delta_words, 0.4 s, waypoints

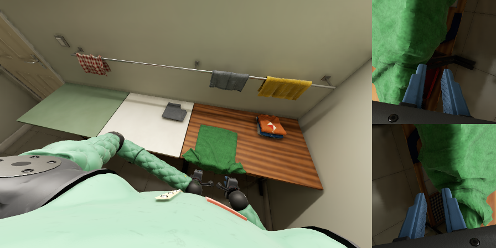R 262 872 184, 4 79 62, 18 -61 77, 22. L 88 872 224, 24 78 57, -18 62 -77, 22. Base. Camera 897, 0 81 59, 100 0 0

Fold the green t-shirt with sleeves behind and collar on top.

R right 9 up 60 away 18 tipnear 9 cw 11 tipleft 2 open 3 L left 1 up 59 away 21 tipnear 9 ccw 11 tipleft 3 open 3 B500500500
